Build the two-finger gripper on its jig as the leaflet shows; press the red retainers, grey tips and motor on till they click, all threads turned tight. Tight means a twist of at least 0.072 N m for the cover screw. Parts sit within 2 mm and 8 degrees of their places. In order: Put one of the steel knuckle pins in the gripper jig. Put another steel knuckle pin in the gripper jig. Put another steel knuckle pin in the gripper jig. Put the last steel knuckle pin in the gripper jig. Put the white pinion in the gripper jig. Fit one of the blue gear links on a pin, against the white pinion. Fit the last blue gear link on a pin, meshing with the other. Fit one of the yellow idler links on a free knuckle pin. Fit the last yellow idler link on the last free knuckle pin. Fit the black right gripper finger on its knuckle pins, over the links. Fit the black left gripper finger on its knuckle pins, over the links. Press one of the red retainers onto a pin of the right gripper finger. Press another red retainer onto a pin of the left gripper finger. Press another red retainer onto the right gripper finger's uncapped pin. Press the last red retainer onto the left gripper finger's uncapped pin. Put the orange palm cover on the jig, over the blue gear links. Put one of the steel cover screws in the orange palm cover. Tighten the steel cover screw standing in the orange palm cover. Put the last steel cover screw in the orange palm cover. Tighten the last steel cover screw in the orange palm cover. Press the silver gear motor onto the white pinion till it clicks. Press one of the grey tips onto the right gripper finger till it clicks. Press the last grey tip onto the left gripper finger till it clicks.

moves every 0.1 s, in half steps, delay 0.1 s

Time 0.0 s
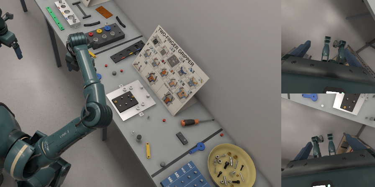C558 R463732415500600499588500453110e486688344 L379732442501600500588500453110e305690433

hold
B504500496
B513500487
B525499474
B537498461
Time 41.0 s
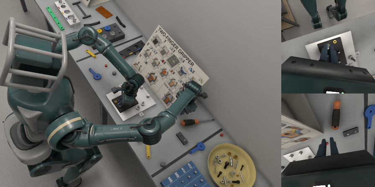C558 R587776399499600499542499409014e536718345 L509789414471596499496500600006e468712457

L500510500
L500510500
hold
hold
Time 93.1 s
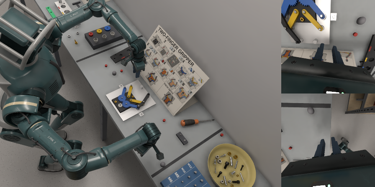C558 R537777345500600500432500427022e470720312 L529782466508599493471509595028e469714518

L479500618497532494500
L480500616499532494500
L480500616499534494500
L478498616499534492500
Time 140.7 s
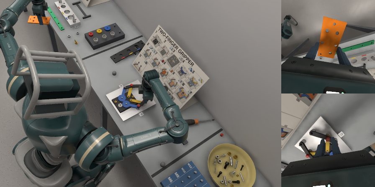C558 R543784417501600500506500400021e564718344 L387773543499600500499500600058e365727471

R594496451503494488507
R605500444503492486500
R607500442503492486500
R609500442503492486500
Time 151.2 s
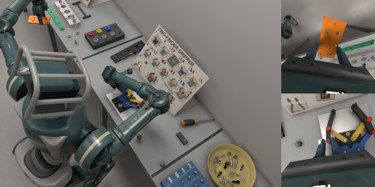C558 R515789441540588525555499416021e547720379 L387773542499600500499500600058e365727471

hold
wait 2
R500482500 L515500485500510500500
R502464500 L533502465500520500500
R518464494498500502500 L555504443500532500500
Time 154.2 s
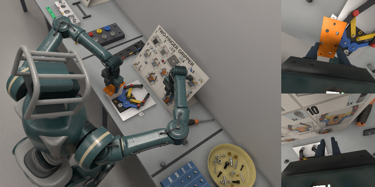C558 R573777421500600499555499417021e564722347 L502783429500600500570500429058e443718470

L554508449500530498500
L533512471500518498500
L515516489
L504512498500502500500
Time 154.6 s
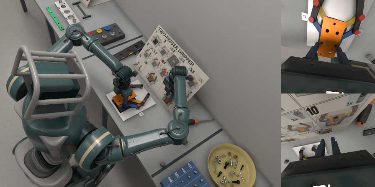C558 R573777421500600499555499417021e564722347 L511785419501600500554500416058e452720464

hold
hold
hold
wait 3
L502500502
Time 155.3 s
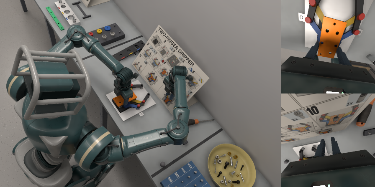C558 R573777421500600499555499417021e564722347 L511786419501600500554500416058e452721464

L506504501
L506508499
L504510500
L500510500
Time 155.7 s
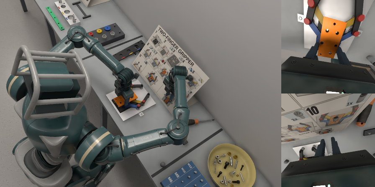C558 R573777421500600499555499417021e564722347 L512788419501600500554500416058e453722464

L500512500
L500512500
L500510500
L500508500
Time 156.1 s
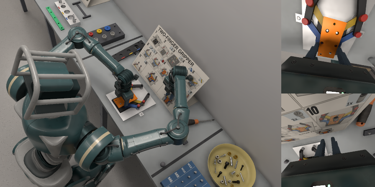C558 R573777421500600499555499417021e564722347 L512790419500600500554500416058e453723464

L500510500
L500508500
hold
hold
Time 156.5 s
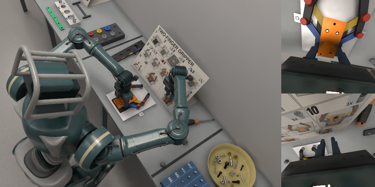C558 R573777421500600499555499417021e564722347 L512792419501600500554500416058e453724464

L500502500500500500510
L500502500500500500507
hold
hold
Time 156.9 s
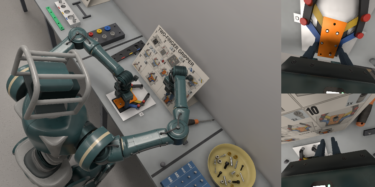C558 R573777421500600499555499417021e564722347 L512792419501600500554500416065e453724464

hold
hold
R506506481 L500484500
R514514459 L500468500
R526522431 L500460498
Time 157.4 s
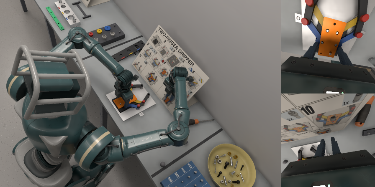C558 R575778417501600499555499417021e565723342 L512789419501600500554500416065e453722464

R534528411500500502500 L500458500
R537532398 L500456500
R539532396 L500456500
R537530398 L500468500
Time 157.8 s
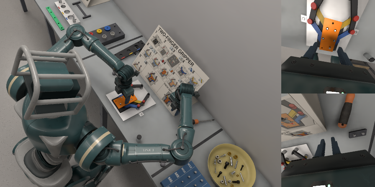C558 R584785393500600500555500416021e567728322 L512778419501600500554499416065e452718464

R533530405 L500480500
R529526421 L500490500
R524520438498502502500
R516512456
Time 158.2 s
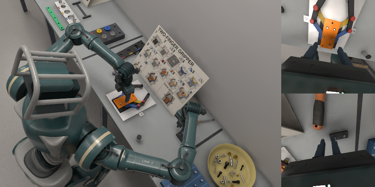C558 R589790378499600500555500416021e564731307 L512776419501600500554500416065e452716463

R510508473
R503504490
hold
R500500500
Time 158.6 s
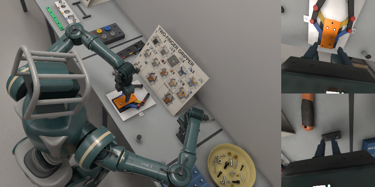C558 R591791374499600499554500416021e563732305 L512776419501600500554500416065e452716463

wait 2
R496510504
R495520507502500498500
R494522505
R498518500
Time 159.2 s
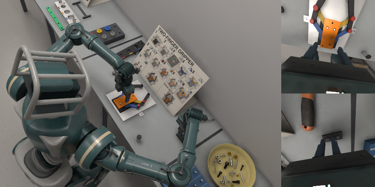C558 R590794375499600500554500416021e563733305 L512776419501600500554500416065e452716463

R500510500
hold
hold
R500500500500500500479
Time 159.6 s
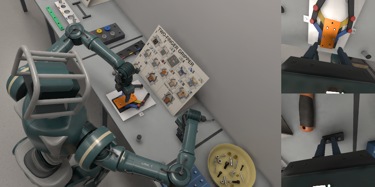C558 R590796375500600500554500416021e564733305 L512776419501600500554500416065e452716463

hold
hold
hold
hold
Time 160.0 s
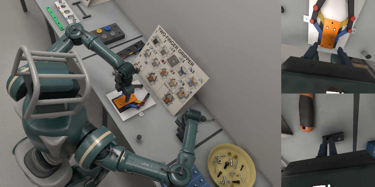C558 R590796375500600500554500416008e564733305 L512776419501600500554500416065e452716463

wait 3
R500482500 L478500504
R500464500e500484500 L453500508e464488523
R496450502500498500500 L421500513
R491444507500496500500 L397500515
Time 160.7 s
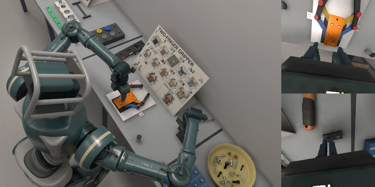C558 R590789375500600500555500416008e563731305 L502776421501600500554500416065e444715468

R466452527498488500500 L387500516
R438464552498478500500 L389500516
R420480570500472500500 L405500515
R409494579500468500500e512484561 L425500511e435494518
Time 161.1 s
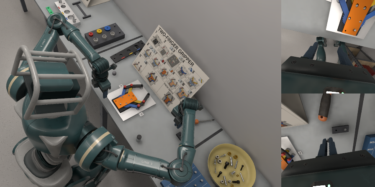C558 R578781385500600500567500425008e565728311 L479776424502600500554499416065e426715477

R405500581500466502500e511482571 L449500509
R405500581500466502500e507484580 L468500505
R405502581500466502500 L484500503
R405500581500466500500
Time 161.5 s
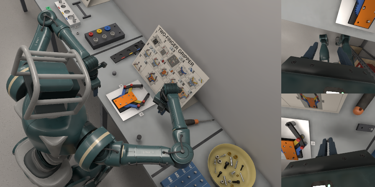C558 R556781403499600499584500445008e566724329 L471776425501600500554499416065e418714478

R405500581500466500500
R407500579500466502500
R412500572502468502500e478490590
R422502565502472500500
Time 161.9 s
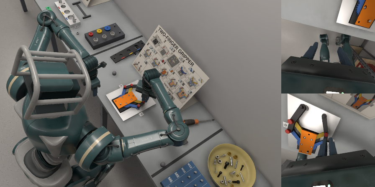C558 R536781420499600498595500468008e563723350 L471776425501600500554499416065e418714478

R440508552500478500500
R459516536500486500500
R480522518
R492522505502498500500
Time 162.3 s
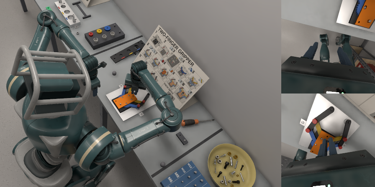C558 R526784428500600498598500479008e559724362 L471776425501600500554499416065e418714478

R500514500
hold
hold
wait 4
R500502500500500502500
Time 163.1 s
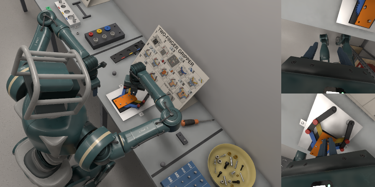C558 R526786428500600499598500480008e559725361 L471776425501600500554499416065e418714478

R502508498
R502510498
R500510498
R500508500
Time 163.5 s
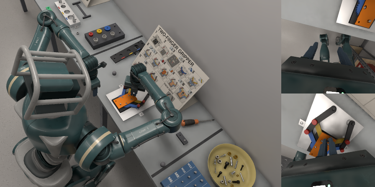C558 R526788428499600499598501480008e560726361 L471776425501600500554499416065e418714478

R500508500
R500508500
R500510500
hold
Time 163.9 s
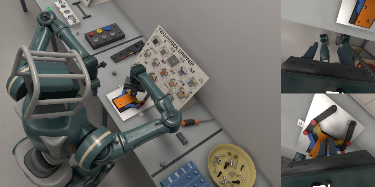C558 R526790428499600499598501480008e560727361 L471776425501600500554499416065e418714478

hold
hold
R500502500500548500500
R500502500500598500500e498488500
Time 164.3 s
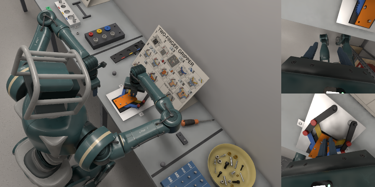C558 R526790428499600499594501466008e560727361 L471776425501600500554499416065e418714478

R500504500500616500500
R500504500500616502500
R500504500500616502500
R500504500500616502500
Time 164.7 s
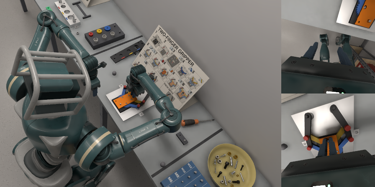C558 R526790428499600500522500403008e560725361 L471776425501600500554499416065e418714478

R500504500500614500500e498488500
R500504500500614500500
R500504502500614500500
R500504502500616502500
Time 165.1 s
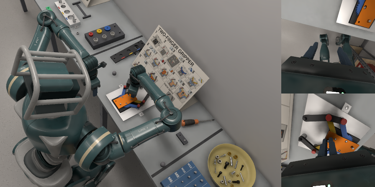C558 R526790428500600500449500414008e559723361 L471776425501600500554499416065e418714478

R500504502500616502500e496488502
R500504502500614500500
R500504502500614500500
R502504502500616500500
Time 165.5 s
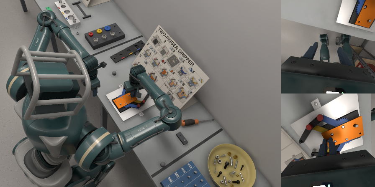C558 R526790428500600500401500484008e558720361 L471776425501600500554499416065e418714478

R502504502500616500500e496486502
R502504502500614500500
R502504502500614500500
R502504502500616500500
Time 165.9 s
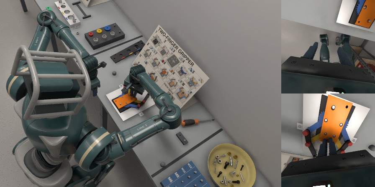C558 R526790428500600499424500566008e558718362 L471776425501600500554499416065e418714478

R502504502500616500500e492484505
R502504502500614500500
R502504500500614500500
R502504500500616500500
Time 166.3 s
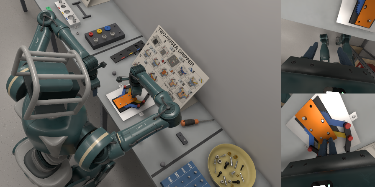C558 R526790428500600499502501600008e556714362 L471776425501600500554499416065e418714478

R502504500498616500500e491482507
R502504500498606500510
R502504500500566500506
R502504500500524500500
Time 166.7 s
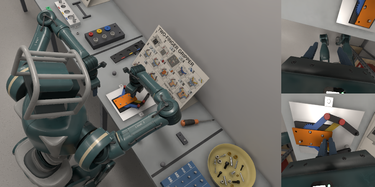C558 R526791428499600499568501574014e555711363 L471776425501600500554499416065e418714478

hold
hold
hold
R500500500500450500500
R500500500500402500500
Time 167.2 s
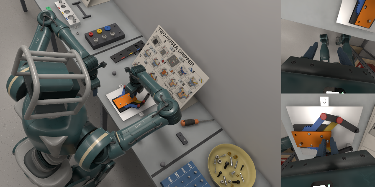C558 R526791428500600499565501576014e555712363 L471776425501600500554499416065e418714478

R500500500500386500500
R500500500500386500500
R500500500500386500500
R500500500500386500500e504510498
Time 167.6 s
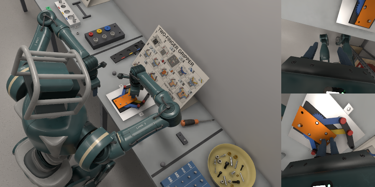C558 R526790428500600499485501599014e557716363 L471776425501600500554499416065e418714478

R500500500502386500500
R500500502502384500500
R500502500500384500500
R500500500500386500500
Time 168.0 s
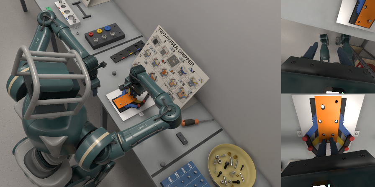C558 R526791428500600499409500542014e558719362 L471776425501600500554499416065e418714478

R500500500500386500500e504504496
R500500500500386500500
R500500500502386500500
R500500500502386500500
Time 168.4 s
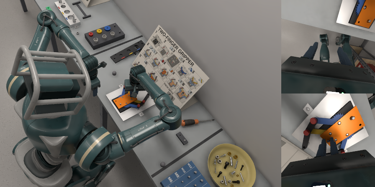C558 R526791428499600500409499458014e559721361 L471776425501600500554499416065e418714478

R500500500500384500500
R500502500500384500500
R500500500500386500500
R500500500500386500500e500506502
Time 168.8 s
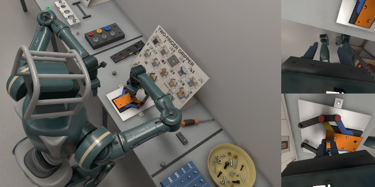C558 R526791428499600500464499407014e559724361 L471776425501600500554499416065e418714478

R500500502500386500500
R500500500500386500500
R500500500502384500500
R500500500502384500500e500502500
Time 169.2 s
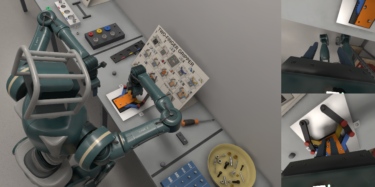C558 R526791428498600499548500412014e560726361 L471776425501600500554499416065e418714478

R500500500500386498500
R500500500500394498494
R500500500500434500500
R500500498500476500500
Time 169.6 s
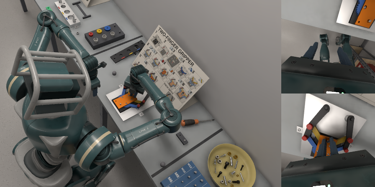C558 R526791428499600499597501474009e560727361 L471776425501600500554499416065e418714478

hold
R500500498500510500497
R500500498498550500500
R500500498498594500500
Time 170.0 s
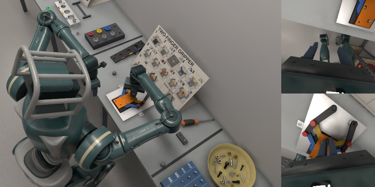C558 R526791428499600500596501471008e560727361 L471776425501600500554499416065e418714478

R500500500500614500500e498486500
R500500500500618500500
R500500500500616500500
R500500500500616502500
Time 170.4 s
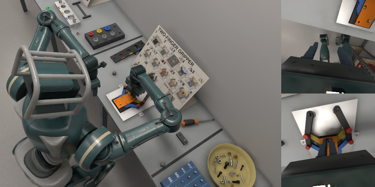C558 R526791428499600500542500409008e559725361 L471776425501600500554499416065e418714478

R500500500500618502500
R500500500500618500500e496486502
R500500502500616500500
R500500502500616500500
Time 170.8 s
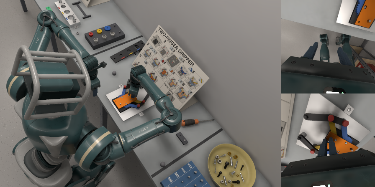C558 R526791428499600500456500410008e559723361 L471777425501600500554499416065e418714478

R500500502500616500500
R500500502500616500500e496486502
R500500502500616500500 L500500500
R500500502500616500500
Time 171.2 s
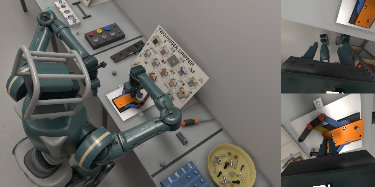C558 R526791428500600499403500477008e558720362 L471776425501600500554499416065e418714478

R500500502500618500500
R502500502500618500500e494482503
R502500502500616500500
R502500502500616500500
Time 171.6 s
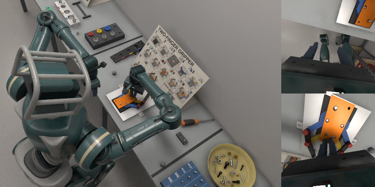C558 R526791428500600499421500562008e557717362 L471776425501600500554499416065e418714478

R502500502500616500500
R502500502500618498500
R502500502500618498500e492482505
R502500502500616500500
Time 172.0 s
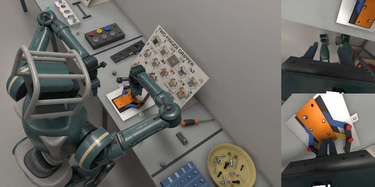C558 R526791428500600499498501600008e556715363 L471776425501600500554499416065e418714478

R502500500500616500500
R502498500500608500505e490478503
R502498500498568500500
hold
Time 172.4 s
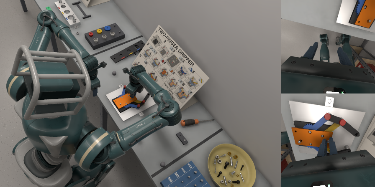C558 R526791428499600499571501570013e555711363 L471777425501600500554499416065e418714478

hold
R500502500500500500500
hold
hold
R500500500500450500500
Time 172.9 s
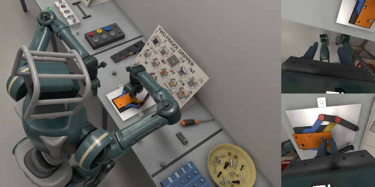C558 R526791428499600498574502567013e555711363 L471776425501600500554499416065e418714478

R500500500500402500500
R502500500502386500500
R502500500502384500500
R500500500500382500500
